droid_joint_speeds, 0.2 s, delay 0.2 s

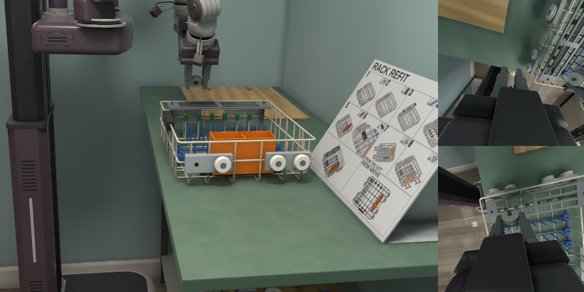R joints 33 -2 67 92 33 42 -152, 304 -251 168, 0 43 -90, 100 0 0, 34. L joints -49 41 -13 128 -2 24 53, 294 -71 203, 0 2 -100, 5 -100 -1, 20. Torso joints 872. Base. Camera 93 -1662 459, 19 93 -31, 98 -18 4

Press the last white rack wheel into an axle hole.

[0.57, 0.33, -0.22, -0.40, -0.54, 0.06, -0.08, 0.99, -0.23, 0.59, 0.13, -0.49, -0.05, -0.22, 0.24, 0.79, 0.001, 0.000, 0.000, 0.00]
